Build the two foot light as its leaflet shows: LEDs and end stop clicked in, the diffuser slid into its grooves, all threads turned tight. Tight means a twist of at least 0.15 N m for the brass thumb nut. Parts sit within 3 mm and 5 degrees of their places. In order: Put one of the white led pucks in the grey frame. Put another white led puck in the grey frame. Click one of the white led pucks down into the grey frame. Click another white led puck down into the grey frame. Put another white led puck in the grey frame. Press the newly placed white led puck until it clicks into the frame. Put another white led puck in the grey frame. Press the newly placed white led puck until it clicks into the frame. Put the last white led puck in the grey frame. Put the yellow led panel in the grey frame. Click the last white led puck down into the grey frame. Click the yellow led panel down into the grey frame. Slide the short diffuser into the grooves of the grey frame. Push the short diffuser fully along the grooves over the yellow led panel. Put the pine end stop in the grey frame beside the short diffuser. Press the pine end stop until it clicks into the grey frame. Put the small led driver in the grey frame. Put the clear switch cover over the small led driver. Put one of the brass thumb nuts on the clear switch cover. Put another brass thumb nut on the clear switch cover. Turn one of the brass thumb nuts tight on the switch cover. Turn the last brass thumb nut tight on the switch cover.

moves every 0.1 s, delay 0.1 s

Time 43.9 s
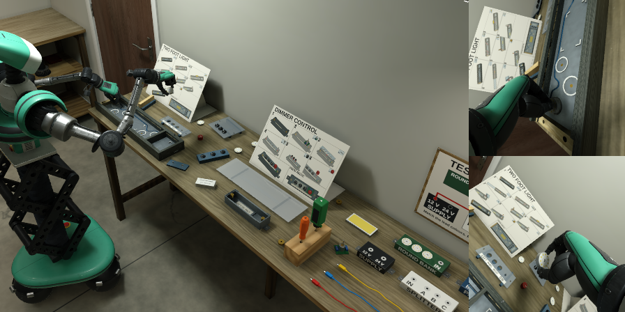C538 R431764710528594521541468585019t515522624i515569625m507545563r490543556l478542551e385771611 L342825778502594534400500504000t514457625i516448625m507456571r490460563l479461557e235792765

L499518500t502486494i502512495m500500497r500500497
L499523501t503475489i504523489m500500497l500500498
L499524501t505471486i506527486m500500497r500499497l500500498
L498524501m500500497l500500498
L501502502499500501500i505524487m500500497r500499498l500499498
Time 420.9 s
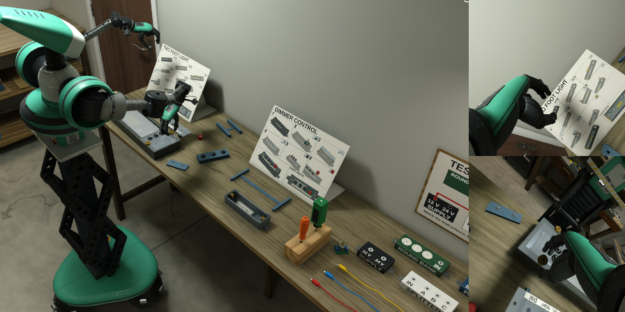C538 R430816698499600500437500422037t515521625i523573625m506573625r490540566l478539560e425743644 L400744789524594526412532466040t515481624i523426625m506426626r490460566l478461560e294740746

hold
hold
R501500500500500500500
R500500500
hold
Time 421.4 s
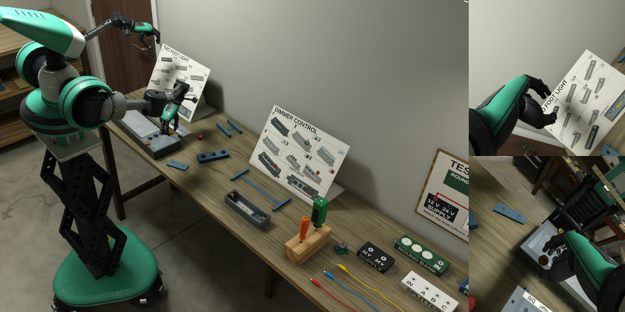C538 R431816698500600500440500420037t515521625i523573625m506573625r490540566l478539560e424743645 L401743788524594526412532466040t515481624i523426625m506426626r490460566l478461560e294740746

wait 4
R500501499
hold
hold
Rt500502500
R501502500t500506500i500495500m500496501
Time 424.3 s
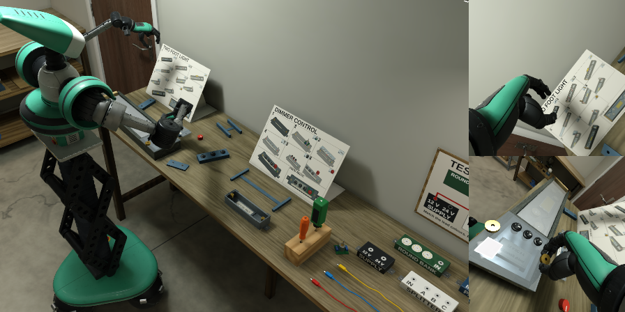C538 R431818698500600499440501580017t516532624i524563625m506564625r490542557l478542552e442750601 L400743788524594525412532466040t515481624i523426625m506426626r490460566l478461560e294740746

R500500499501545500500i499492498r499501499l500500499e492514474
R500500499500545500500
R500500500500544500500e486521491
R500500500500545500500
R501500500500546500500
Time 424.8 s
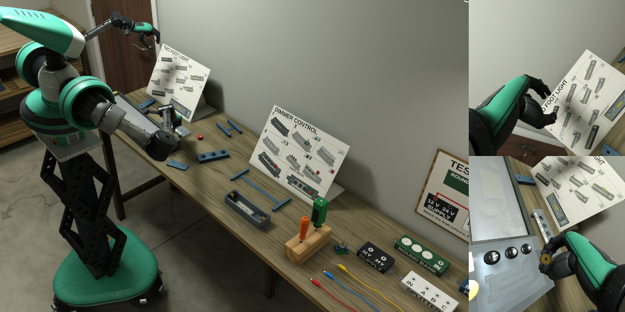C538 R430818698499600500517500599017t516532624i524563625m506564625r489543556l478542551e438756590 L400743788524594525412532466040t515481624i523426625m506426626r490460566l478461560e294740746

R501500500500546499500
R501500500500546499500
R501500500500545499500
R501500500499545500500e478518533
R501500500499546500500
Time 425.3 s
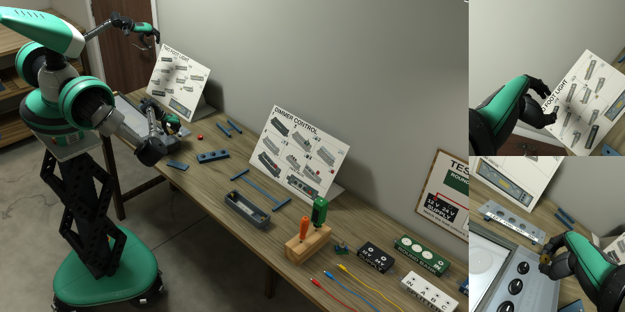C538 R430817698499600501585500553017t516531624i524563625m506563625r489543556l478542551e427770598 L400743788524594526412532466040t515481624i523426625m506426626r490460566l478461560e294740746

R501500500499544499500
R500500499499528499500m500495498
hold
R501500499500502500500
hold
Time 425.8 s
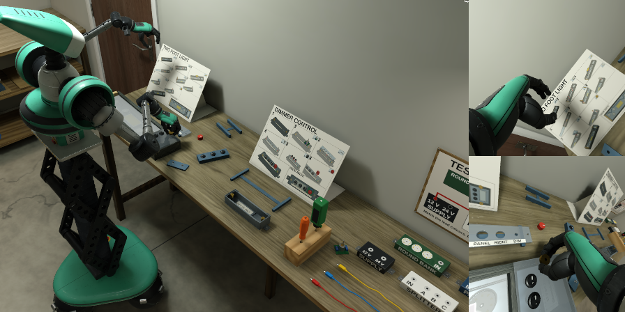C538 R430817698500600500600500505017t516531625i524562625m507563625r489543556l478542551e417775612 L400744789524594525412532466040t515481624i523426625m506426626r490460566l478461560e294740746

hold
Rt501512496i499495498m499495498
Rt500505499i499498499m500498499
Rt500499500i500501500m500501500
Rt500499500i500501500
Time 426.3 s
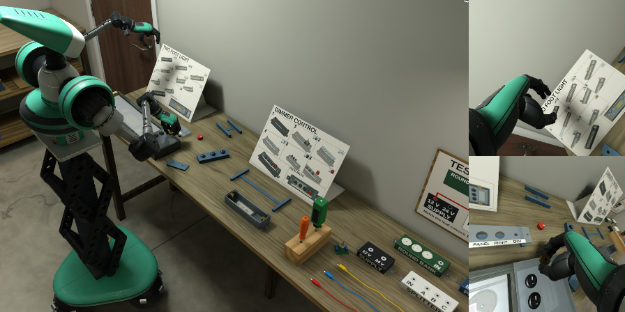C538 R430817698500600500600500504018t516530625i524563625m506563625r489543556l478542551e417775612 L400743789524594525412532466040t515481624i523426625m506426626r490460566l478461560e294740746

Rt500499500i500502500m500502500
Rt500498500i500502500m500503500
Rt500496500i500505500m500505500r500500501l500500501
Rt499491499i500508500m500507500r500500503l501499504
Rt499494499m500506500r500499503l500499503
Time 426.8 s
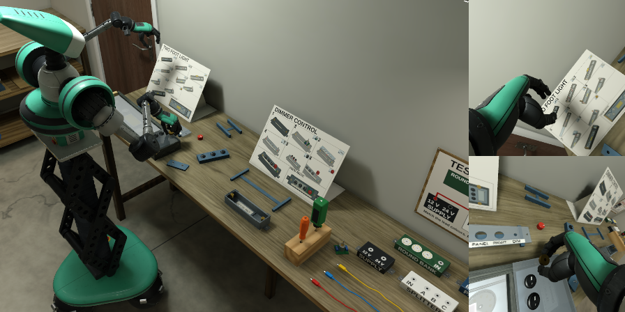C538 R431818698500600500600500505027t516525625i524568625m506568625r490542557l478542551e417775612 L400743788524594526412532466040t515481624i523426625m506426626r490460566l478461560e294740746

Rr500498506l501498505
R499499500500499500500r500499504l500500503
R499497500500493500500r500500504l500501503
R500495500500484500500r500500502l501500502e513494487
R500495499500469500500r500500502l501500501e521490475
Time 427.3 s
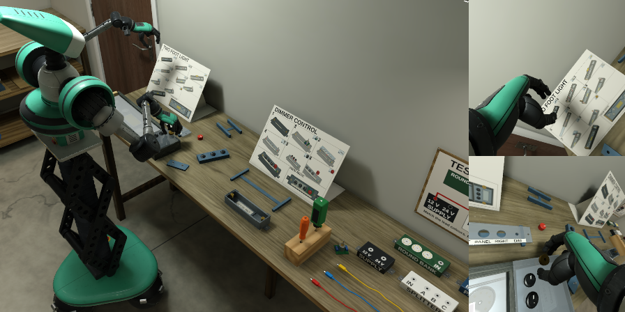C538 R430817698500600500599500512037t515520624i524573625m506573625r490541563l478541557e418775611 L400743789524594525412532466040t515481624i523426625m506426626r490460566l478461560e294740746

R500498499500456500500r500500502l501499501e526485464
R500499499500449500500
R500499499500447500500r500499501l500499501
R500499499501447501500
R500499500501448501500
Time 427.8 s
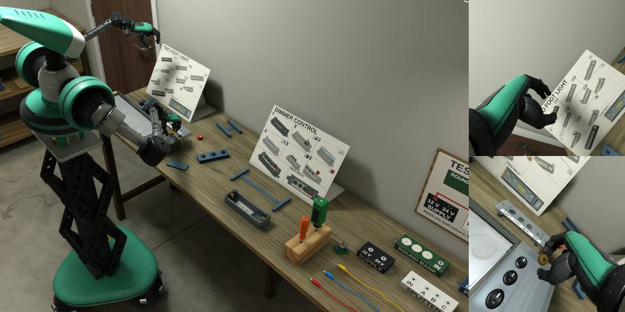C538 R430816698501600499557501582037t515520624i524573625m506573625r490540566l478539559e431766595 L401743788524594526412532466040t515481624i523426625m506426626r490460566l478461560e294740746

R501499500501451501500e521470491
R501499500501454501500
R502499500500456501500e516476509
R502499500500456500500
R501499501501455500500
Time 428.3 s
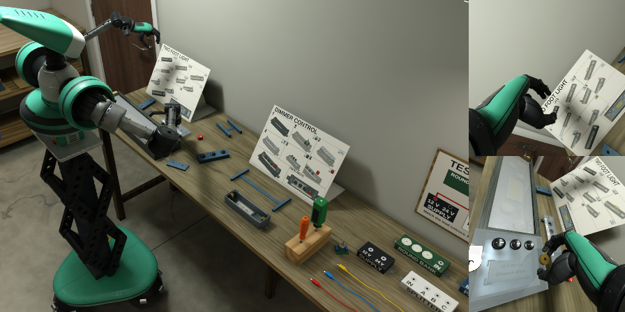C538 R431816697501600499474501597037t515520624i524573625m506573625r490540566l478539559e441752592 L400743788524594526412532466040t515481624i523426625m506426626r490460566l478461560e294740746

R500499501501452501500
R500499501500449501500
R500499502500448501500
R499500502500447500500
R499500501500447500500
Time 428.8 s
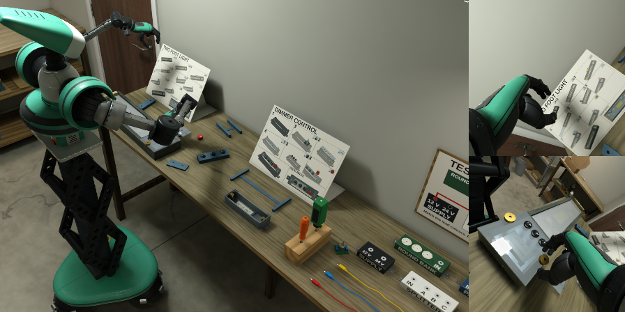C538 R431816698500600500408500539037t515520624i524573625m506573625r490540566l478539559e440751609 L401743788524594526412532466040t515481624i523426625m506426626r490460566l478461560e294740746

R499500500499447500500e483485555
R500499500499447499500
R501499501500447499500
R500500500500448499500
R500500500499453498500e479488532
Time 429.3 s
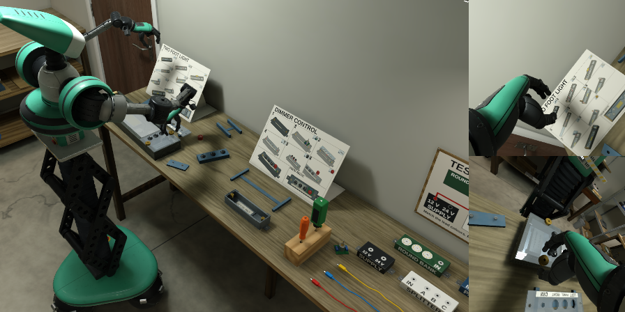C538 R431816698499600501416500446037t515520624i524573625m506573625r490540566l478539559e430745637 L400743789524594526412532466040t515481624i523426625m506426626r490460566l478461560e294740746

R500500500499471498500
R501499500499489499500
hold
hold
hold
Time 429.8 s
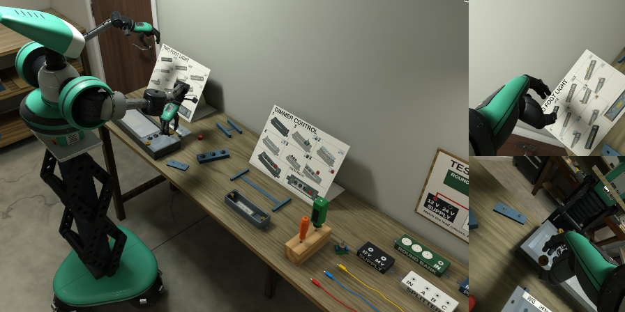C538 R431816698500600500440500420037t515520624i524573625m506573625r490540566l478539559e425742645 L400743788524594526412532466040t515481624i523426625m506426626r490460566l478461560e294740746

hold
hold
hold
R499503500t500502500i500497500m500497500
R499506500t500504500i500496500m500495500
Ri500496500m500495500
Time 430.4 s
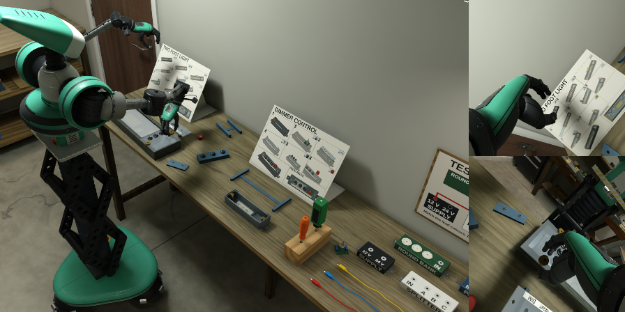C538 R431816698500600500440500420036t515521624i524572625m506572625r490540566l478539559e424742645 L400743788524594526412532466040t515481624i523426625m506426626r490460566l478461560e294740746

Rt500503500i500496500m500495500
Rt500503501i500496500m500495500
R500500500i500496500m500495500
Rt500504500i500496500m500495500
R500500500500503500500t500505500i500496500m500500499
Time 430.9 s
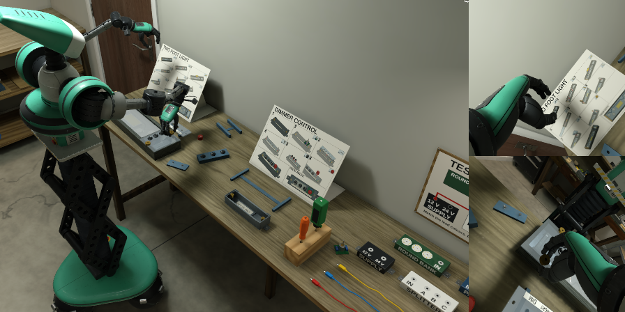C538 R431817698500600500440500420024t515526625i524565625m506565626r490540566l478539559e423743646 L400743788524594526412532466040t515481624i523426625m506426626r490460566l478461560e294740746

R500500500500519500500t500505500i499500500m500500499
R501500500500535500500t499500500i499499500m500499500
R501500500500543500500t500505498i499496499m500495499
R501500499500545500500t502510497i499493498m499493498r500500497l501501498
R501499499501546500500t502514496i499492498m499492497e525509456
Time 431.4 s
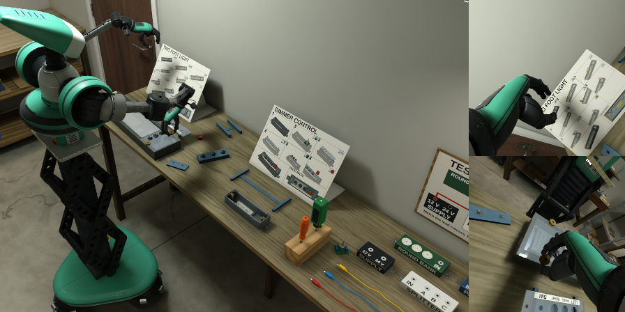C538 R431818698500600500412500452019t515529624i524564626m507564626r490540566l478539559e429745639 L400743789524594525412532466040t515481624i523426625m506426626r490460566l478461560e294740746

R501499499501546500500r500500497l501501497
R501499499501545501500r500500497
R500499499501545501500l500500498
R500499499501545500500r500500497l500500498e512503453
R500499499500546500500l500500498
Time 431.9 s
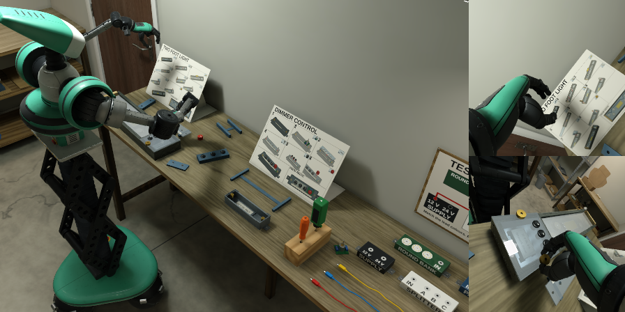C538 R431818698500600500406500534017t515531624i524563626m506563625r490540561l479540555e439751615 L400743789524594525412532466040t515481624i523426625m506426626r490460566l478461560e294740746

R500500499500546500500r500501497l500501498
R500500499501545500500
R500500499501544499500r500501498l500501498
R499500499500543500500e494511476
R499500499500544500500e485524481
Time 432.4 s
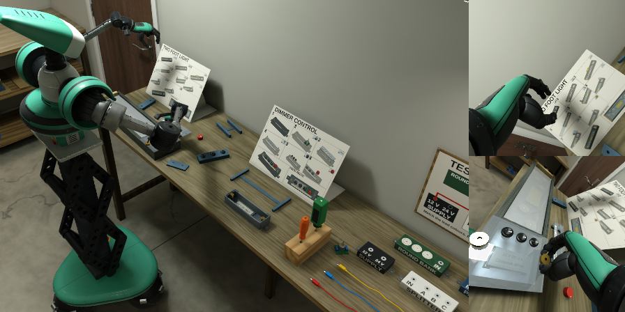C538 R431818698500600499462501592017t515531624i524563626m506563625r490541558l478541552e442750595 L400743788524594525412532466040t515481624i523426625m506426626r490460566l478461560e294740746

R499500499500545500500i498492497r500501499
R499500500500545499500
R499500500500546499500
R500500500500546499500m500492497r500502499
R500500500500546499500
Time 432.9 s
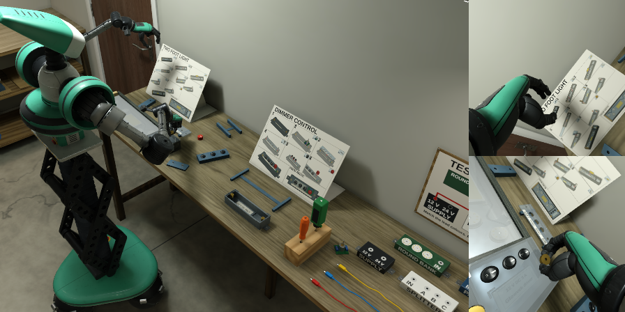C538 R430818698499600500541500591017t514531624i523563625m506563625r490542556l478542551e434762591 L400743788524594525412532466040t515481624i523426625m506426626r490460566l478461560e294740746

R500500500499546499500
R499500500499546499500e477520534
R499500500499546499500
R499500500499544499500
R499501499499529500500i499495499
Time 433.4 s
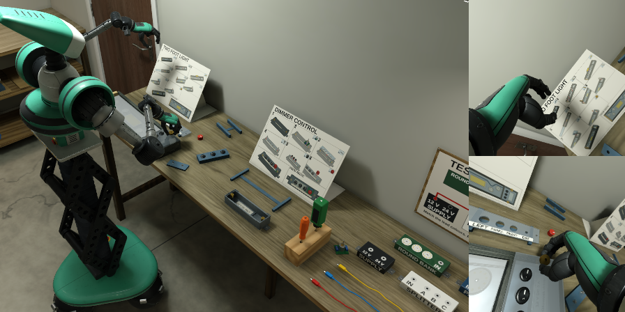C538 R430818698500600501595500530018t514530624i523562625m507564626r490544556l478542551e422774605 L400744789524594526412532466040t515481624i523426625m506426626r490460566l478461560e294740746

R499501498
R499500498499502500500
Rt502511497i500495499m500494498
Rt501513496i500494498m500493497
Rt500511497i499495498m500494498
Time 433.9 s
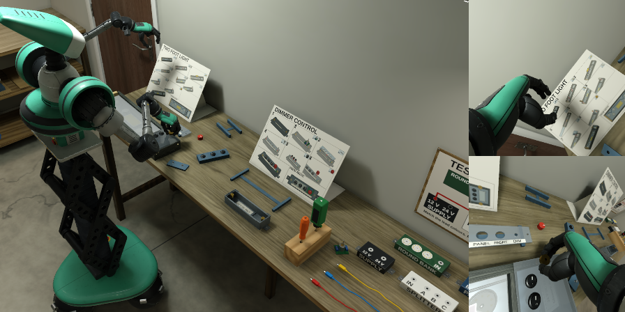C538 R430818698500600501600500505017t515530624i523562625m506562625r490544556l478542551e417776612 L401743788524594526412532466040t515481624i523426625m506426626r490460566l478461560e294740746

Rt500504499i499498499m500498499
Rt500499500i499501500m500501500
Rt500499500i500501500
Rt500498500i500502500m500502500
Rt500498500i500502500m500502500
Rt500494500i500506500m500506500r500499501l500500501
Rt500490500i500508500m500510500r500498504
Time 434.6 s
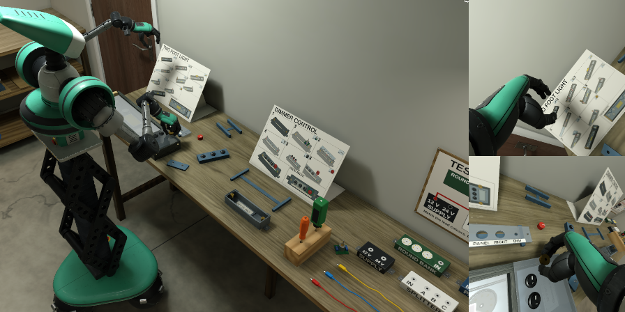C538 R430818698500600500600500505023t515528624i523566625m506565625r490543556l478542551e417776612 L400743788524594526412532466040t515481624i523426625m506426626r490460566l478461560e294740746

Rt500490500i500506500m500510500r500499503l501497503
Rt500493500m500507500r500498506l501499503
R500500500500499500500t500498500m500502500r500499504l501499506
R500497500500493500500m500498500r500500504
R500494499500484500500t500501500m500497500r500500502
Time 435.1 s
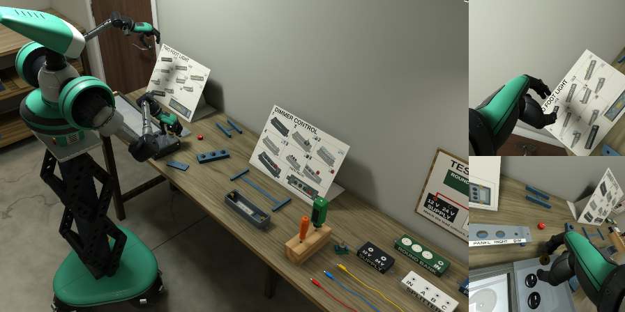C538 R430818698500600500600500507041t515518624i524573625m506576625r490541563l479540557e417776612 L400743788524594526412532466040t515481624i523426625m506426626r490460566l478461560e294740746

R500495499500470500500t500502500r500500502e521489474
R501498499500456500500t500503500r500500502l500499501e527483464
R501499499500449500500r500500502
R500500499500447500500
R500499499501447501500
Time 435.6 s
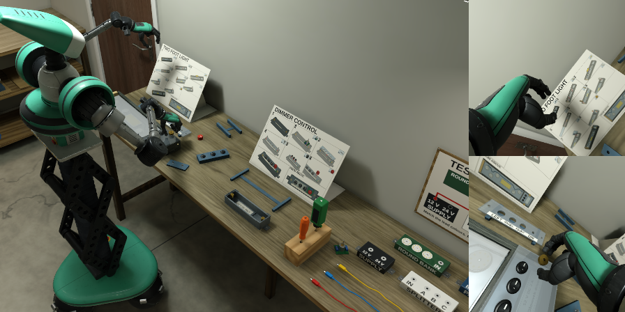C538 R430816698501600499572500569037t515520624i524573625m506573625r490541566l479539560e427769598 L401743788524594526412532466040t515481624i523426625m506426626r490460566l478461560e294740746

R500498500501448501500e525469480
R501499500501451501500
R501499500501454501500e520471501
R501499500500456501500
R502499501500457500500
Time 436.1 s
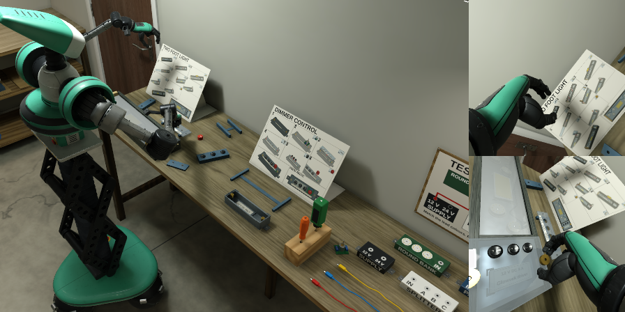C538 R430816697501600499490501599037t515521624i524573625m506573625r490541566l479539560e439755590 L400743788524594526412532466040t515481624i523426625m506426626r490460566l478461560e294740746

R501499501501455501500
R501499501501452501500
R501499502500449501500
R500499502500447500500
R499499501500447500500
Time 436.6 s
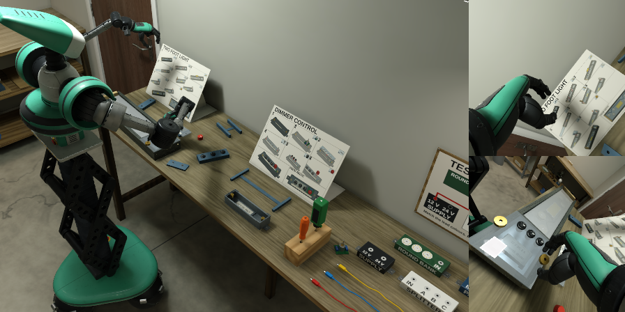C538 R431816698500600500417500556037t515521624i524573625m506573625r490541566l479539560e441752604 L400743788524594526412532466040t515481624i523426625m506426626r490460566l478461560e294740746

R499500501500447500500
R499500501500447500500e484485556
R500499500499448499500
R501499500499448498500
R500500500499447499500
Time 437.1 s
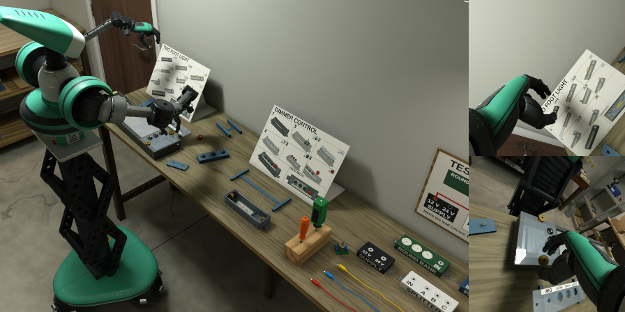C538 R431816698499600501407500464037t515521624i524573625m506573625r490541566l479539560e433747631 L400743788524594526412532466040t515481624i523426625m506426626r490460566l478461560e294740746

R499500500499452499500
R500499500499471499500
R501499500499489499500
hold
hold
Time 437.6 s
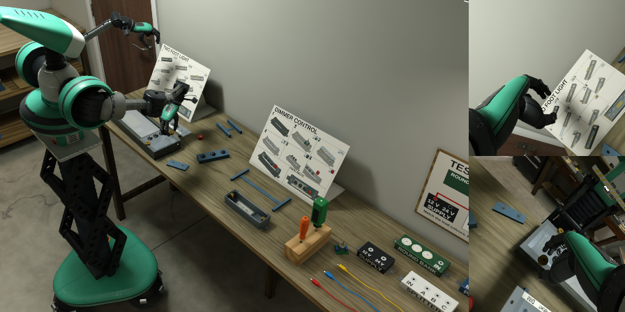C538 R431816698499600500440500420037t515521624i524573625m506573625r490541566l479539560e424743645 L400743789524594526412532466040t515481624i523426625m506426626r490460566l478461560e294740746

hold
hold
hold
Rt500499500
R500503499t500504500i500496500m500495500
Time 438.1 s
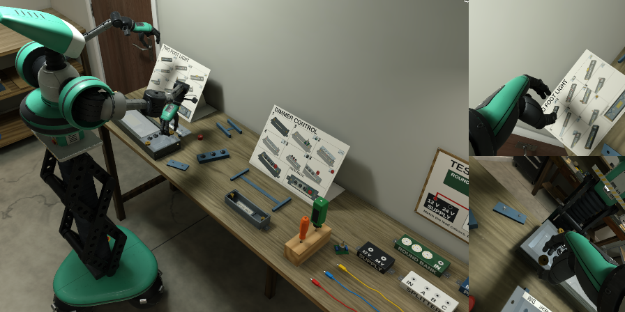C538 R431816698500600500440500420037t515521624i524573625m506573625r490541566l479539560e424743645 L400743789524594525412532466040t515481624i523426625m506426626r490460566l478461560e294740746

R500506500
Ri500496500m500495500
R499501500t500504500i500496500m500495500
Ri500496500m500495500
Rt500503500i500496500m500495500
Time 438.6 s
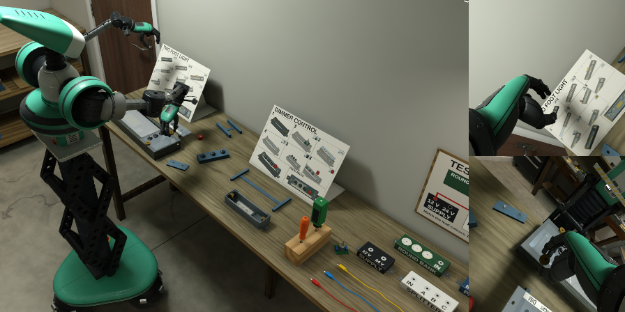C538 R431818698500600500440500420026t515526624i524567625m506566625r490541566l479539560e423744646 L400743789524594526412532466040t515481624i523426625m506426626r490460566l478461560e294740746

Rt500504500i500495500m500495500
R501500500500503500500i500495500m500499500
R501500500500519500500t500501500i500501500e509499491
R501501500500536500500t500504499i500498499m500496498r500500499
R501501500500544500500t501510497i499495498m500493497r500500497l501501498
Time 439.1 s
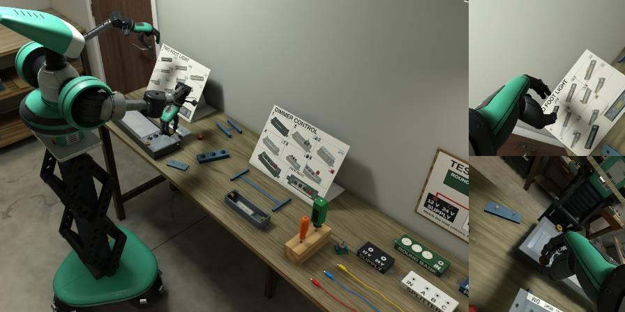C538 R431818698500600500426500433021t515528624i524564626m506564626r490541566l479539560e424744644 L400743788524594525412532466040t515481624i523426625m506426626r490460566l478461560e294740746

R501500499501545500500t502514496i499493498m500492497
R501500499501546500500r500500497l501500497
R501500499500546500500t502511497r500500497l500500497e520509452
R501499499500546500500m499492497
R501500499501546500500r499500497l500500498
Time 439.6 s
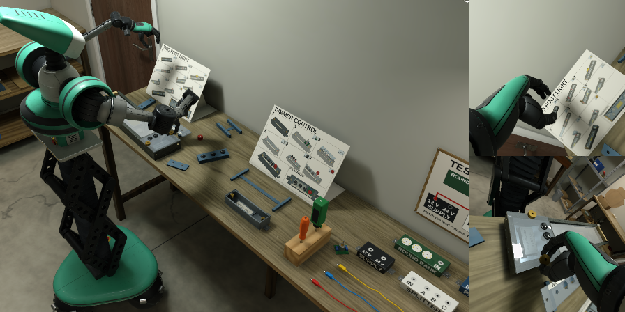C538 R431818698501600499400501509017t514530624i524563625m507563625r491541562l479539556e436749625 L400743788524594525412532466040t515481624i523426625m506426626r490460566l478461560e294740746

R501500499501546501500l500501498e511504451
R501499499501546501500t503512497r500501497l500501498
R500499499501546500500
R500500498500546500500r500501498l500501498
R499500498500545500500
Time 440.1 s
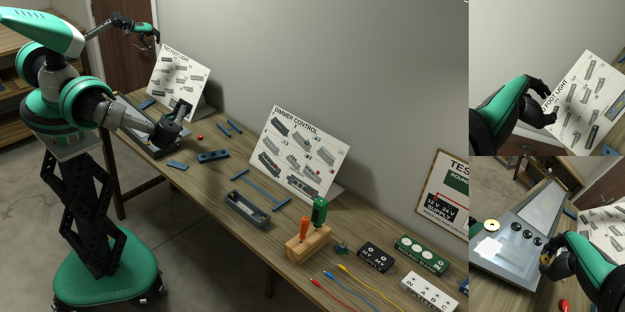C538 R431818698500600500440501580017t515531624i524563625m506562625r490541558l479540553e441751601 L400743788524594525412532466040t515481624i523426625m506426626r490460566l478461560e294740746

R499500499500544500500e493512476
R499500499501544500500t502511497i498493498r500501499l500501499e485524480
R499500499501545500500
R499500499500546499500
R499500499500546499500
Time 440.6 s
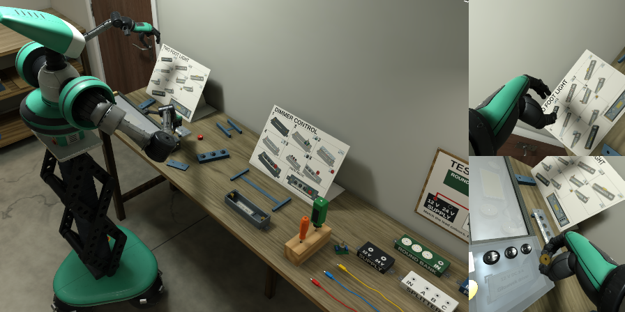C538 R430818698499600500517500599017t515531624i523563625m506562625r490543556l478542551e438757590 L401743788524594525412532466040t515481624i523426625m506426626r490460566l478461560e294740746

R499500499500546499500
R499500500500546500500
R499500500500547500500
R499500500500547499500
R499500500499546499500e475516537
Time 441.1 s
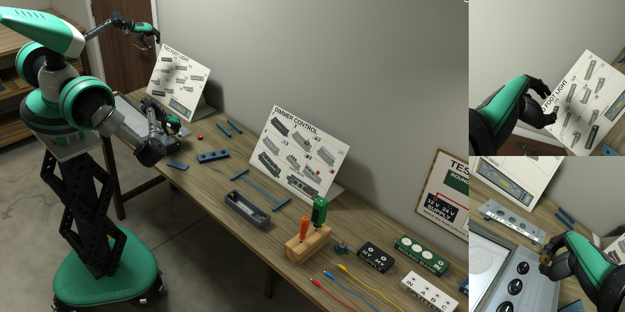C538 R430818698499600501585501553017t515530624i523563625m506562625r490543556l478542551e426770598 L401743788524594526412532466040t515481624i523426625m506426626r490460566l478461560e294740746

R499500500499544499500
R499500498499529500500
R499500498500512500500i500496499
hold
hold
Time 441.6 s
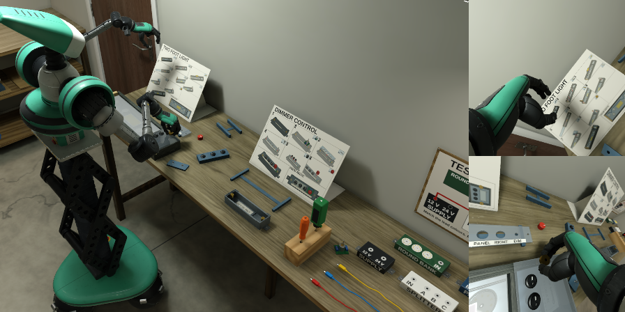C538 R430818698500600501600500505017t515530624i523562625m506562625r490543556l478542551e417776611 L401744789524594525412532466040t515481624i523426625m506426626r490460566l478461560e294740746

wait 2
Rt501510497m500495498
Rt500504499i500498499m500498499
Rt500499500i500501500m500501500
Rt500499500m500501500
Rt500498500i500502500m500502500
Rt500498500i500503500m500502500
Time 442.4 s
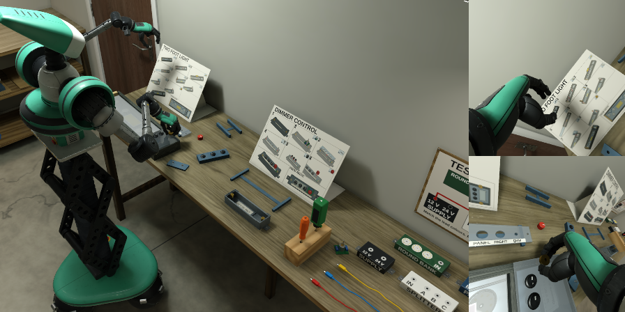C538 R430818698500600500600500505020t516528624i524563625m506564625r490543556l478542551e416776611 L400743788524594526412532466040t515481624i523426625m506426626r490460566l478461560e294740746

Rt500495500i500506500m500506500r500500501l500500501
Rt500491500i500508500m500508500r500499502l501498503
Rt500491500r500498506l501497504
Rt500493500r500499504l500499504
Rt500499500m500502500l500500503
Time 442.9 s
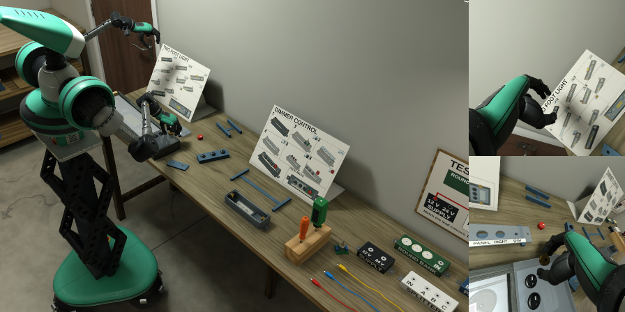C538 R430818698500600500600500505038t515519624i524572625m506572625r490541560l479540555e416776611 L400743788524594526412532466040t515481624i523426625m506426626r490460566l478461560e294740746

R499497499500493500500t500501500r500500502l500500503
R499494499500484500500t500502500
R500495499500469500500t500502500r500500502
R501498500500456500500r500500502l501500501e527484465
R501499499500449500500
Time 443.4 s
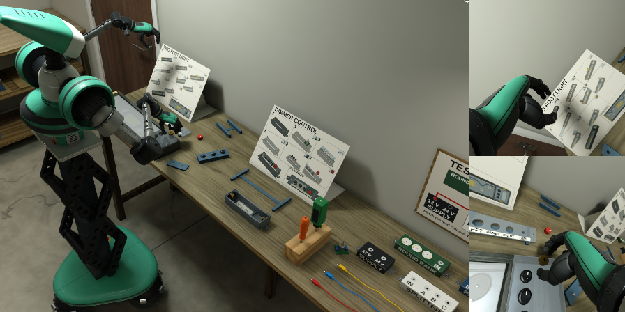C538 R430816698500600500593500537038t516520624i524573625m506573625r490541563l478540558e420774606 L400743789524594525412532466040t515481624i523426625m506426626r490460566l478461560e294740746

R500499499500448500500r500500502l500500501
R500499499500447500500
R500499500501447501500r500499501e525470480
R501499500501450501500
R502499500501453501500e521470501
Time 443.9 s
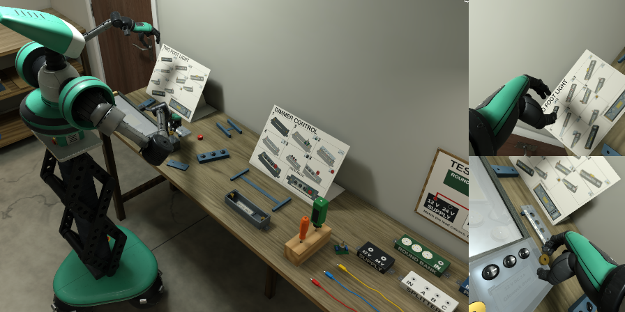C538 R430816697501600499522501597037t516520624i524573625m506573625r490540566l478540559e435761590 L400743788524594526412532466040t515481624i523426625m506426626r490460566l478461560e294740746

R502499501501455501500
R503498501501456501500
R501498501500455501500
R500499501500452500500
R500499501500449500500
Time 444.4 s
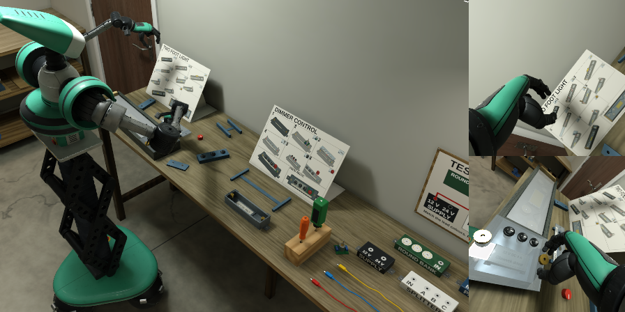C538 R431816697501600499443501582037t516520624i524573625m506573625r490540566l478540559e441752596 L401743788524594526412532466040t515481624i523426625m506426626r490460566l478461560e294740746

R500499501500447501500
R500499502500447501500
R500500502500447500500
R500500501500447499500e484485556
R499500500500447499500
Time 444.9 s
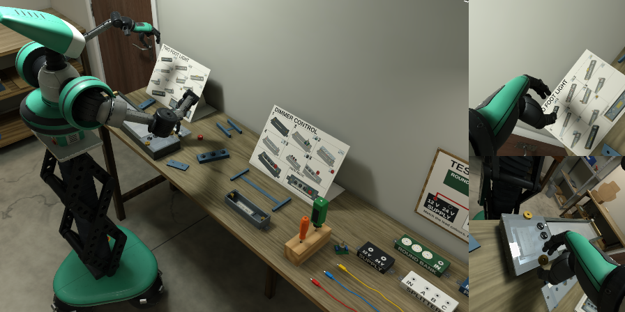C538 R431816698499600501400499499037t516520624i524573625m506573625r490540566l478540559e437750621 L401743788524594526412532466040t515481624i523426625m506426626r490460566l478461560e294740746

R500499500500448499500
R500500500499448499500
R501499500499454498500e480488532
R500499500499473498500
R501500500499490499500
